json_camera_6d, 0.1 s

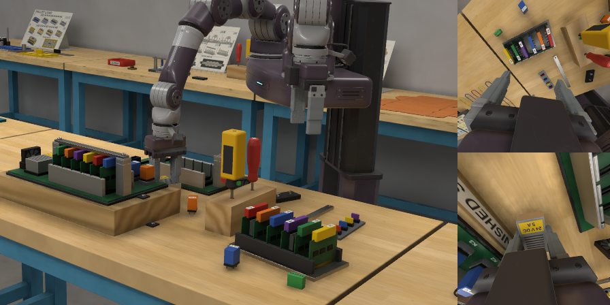R -162 76 1779, -4 97 24, 82 -11 56, 47. L 155 -61 1412, -4 97 25, -21 -25 95, 94. Base. Camera 1415, 4 -97 -24
{"right": {"position": [-0.162, 0.076, 1.779], "rotation": [-0.571, -0.219, 0.791, 0.820, -0.110, 0.561], "gripper": 0.047}, "left": {"position": [0.155, -0.061, 1.412], "rotation": [-0.977, 0.015, -0.210, -0.208, -0.248, 0.946], "gripper": 0.094}, "base": [0.000, 0.000, 0.000]}

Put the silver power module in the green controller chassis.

{"right": {"position": [-0.166, 0.038, 1.782], "rotation": [-0.520, -0.226, 0.824, 0.854, -0.097, 0.512], "gripper": 0.037}, "left": {"position": [0.155, -0.061, 1.412], "rotation": [-0.977, 0.014, -0.211, -0.208, -0.247, 0.947], "gripper": 0.094}, "base": [0.000, 0.000, 0.000]}
